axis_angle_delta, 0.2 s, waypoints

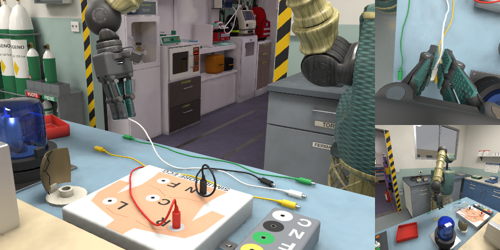R 619 -555 117, 2 25 -97, 100 -9 0, 12. Base. Camera 1273 105 360, -78 -55 -29, -58 82 0

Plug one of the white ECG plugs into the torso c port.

position: 2.2 3.5 2.7; rotation: 0.95 -0.12 -0.30 10.0; gripper: 0.0
base: 0.0 0.0 0.0
